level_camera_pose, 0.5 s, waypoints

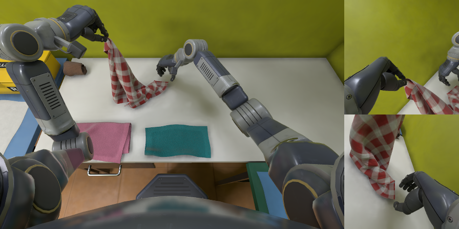R -26 588 521, -3 100 2, -84 -4 54, 44, tips 15 18 124, 21 76 125, 4 77 125, -12 77 122, -28 78 109. L -212 318 446, 19 85 49, -32 53 -79, 0, tips 14 -39 125, 16 -53 126, 6 -45 62, -10 -43 56, -22 -42 51. Base. Head 0 62. Camera 1440, 0 88 47, 100 0 0
R493647380497600502416496554044t500500500i500500500m500500500r500500500l500500500 L447579362519585549468553421000t500500500i500500500m500500500r500500500l500500500 B500500500 E500500

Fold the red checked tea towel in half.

R492648381497600502416496554044l500501500 L447579361t501486496i502513496m500501501l501500500 B499500500
